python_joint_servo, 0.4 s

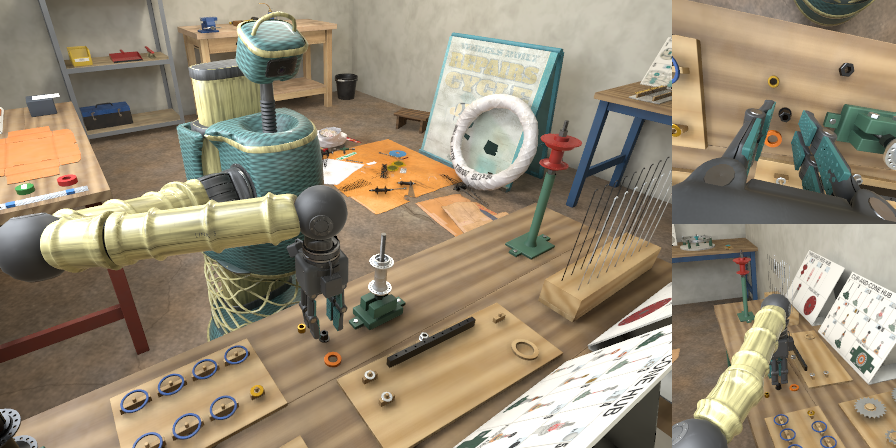R joints 125 60 74 113 -69 -96 -112, 638 -298 58, 1 1 -100, 27 96 1, 34. Torso joints 274. Base. Camera 1081 -671 622, -63 57 -52, 67 74 0
arm.servo_j([2.181, 1.040, 1.288, 1.969, -1.200, -1.677, -1.958])
arm.gripper.move(0.034)
torso.move(0.274)
base.move(0.000, 0.000, 0.000)

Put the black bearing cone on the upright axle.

arm.servo_j([2.172, 1.042, 1.278, 1.979, -1.210, -1.660, -1.953])
